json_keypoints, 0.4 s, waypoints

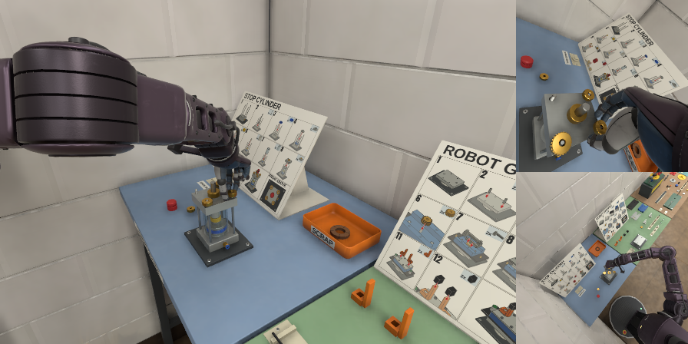R 524 -153 996, 0 0 -100, 75 67 0, 26, tips 13 19 104, 21 57 106, 6 58 105, -9 35 48, -18 35 44. Base. Camera 275 -691 1328, 46 77 -44, 86 -52 -1
{"arm": {"points": [524.1, -152.4, 1115.9, 506.5, -168.1, 995.9, 541.2, -137.2, 995.8], "thumb": [12.7, 18.7, 104.1], "index": [21.0, 57.5, 105.6], "middle": [5.7, 58.0, 104.8], "ring": [-8.6, 35.3, 47.8], "little": [-18.4, 34.8, 43.6]}, "base": [0.0, 0.0, 0.000]}

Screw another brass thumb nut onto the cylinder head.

{"arm": {"points": [510.1, -165.5, 1116.4, 495.5, -178.5, 996.5, 524.4, -152.9, 996.4], "thumb": [12.7, 18.3, 104.1], "index": [20.3, 60.2, 105.2], "middle": [5.7, 61.1, 104.8], "ring": [-8.5, 34.0, 52.7], "little": [-18.0, 33.8, 48.3]}, "base": [-0.1, 0.0, 0.000]}
